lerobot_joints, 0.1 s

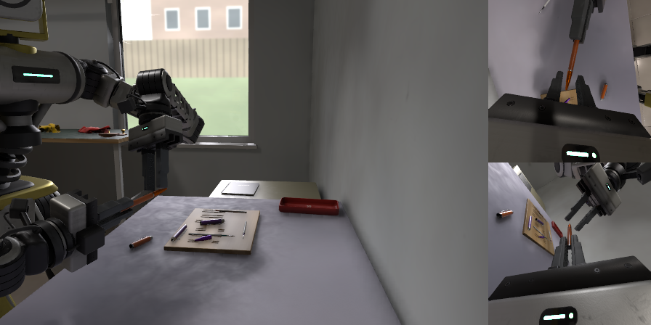R joints 12 52 -39 101 -23 48 172, 393 -109 140, 22 97 10, 21 -14 97, 8. L joints 61 21 -62 113 -119 90 -28, 405 -26 165, 20 -37 -91, -93 24 -30, 26. Torso joints 362. Base. Camera 780 -617 334, -31 93 -19, 95 31 0
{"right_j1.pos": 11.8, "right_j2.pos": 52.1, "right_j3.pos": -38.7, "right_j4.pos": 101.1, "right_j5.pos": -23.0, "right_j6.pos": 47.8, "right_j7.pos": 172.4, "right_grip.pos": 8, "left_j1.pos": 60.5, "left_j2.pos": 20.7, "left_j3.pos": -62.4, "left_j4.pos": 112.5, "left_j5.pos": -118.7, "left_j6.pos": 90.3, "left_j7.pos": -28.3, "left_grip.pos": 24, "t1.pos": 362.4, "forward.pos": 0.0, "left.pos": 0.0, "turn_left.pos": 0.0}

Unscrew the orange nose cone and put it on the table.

{"right_j1.pos": 11.8, "right_j2.pos": 52.1, "right_j3.pos": -38.6, "right_j4.pos": 101.1, "right_j5.pos": -23.0, "right_j6.pos": 47.8, "right_j7.pos": 172.4, "right_grip.pos": 0, "left_j1.pos": 59.7, "left_j2.pos": 21.1, "left_j3.pos": -63.0, "left_j4.pos": 111.7, "left_j5.pos": -119.4, "left_j6.pos": 89.0, "left_j7.pos": -29.6, "left_grip.pos": 24, "t1.pos": 362.4, "forward.pos": -0.2, "left.pos": -0.1, "turn_left.pos": 0.0}
